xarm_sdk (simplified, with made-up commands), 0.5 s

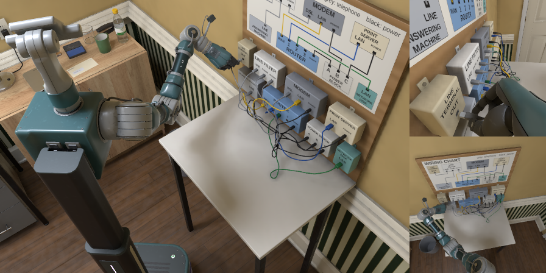R 610 -435 261, 41 -53 -74, -79 -61 1, 0, tips 15 36 124, 16 56 126, 6 45 63, -10 43 56, -22 42 51. Base. Camera -626 -485 1248, 64 11 -76, 8 -99 -8
arm.set_servo_cartesian([610.1, -434.7, 261.0, 179.3, -42.1, -51.6])
arm.set_gripper_position(3)
arm.move_thumb(15.3, 35.5, 123.8)
arm.move_index(16.3, 56.4, 125.6)
arm.move_middle(6.5, 45.2, 62.9)
arm.move_ring(-9.9, 43.5, 55.6)
arm.move_little(-21.8, 41.6, 50.7)
base.move(0.0, 0.0, 0.0)

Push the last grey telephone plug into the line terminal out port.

arm.set_servo_cartesian([613.7, -437.9, 262.3, 178.0, -39.3, -54.4])
arm.set_gripper_position(4)
arm.move_thumb(20.4, 55.3, 116.5)
arm.move_index(20.0, 36.4, 116.5)
arm.move_middle(6.4, 45.2, 62.8)
arm.move_ring(-10.0, 42.9, 55.7)
arm.move_little(-21.5, 41.6, 50.7)
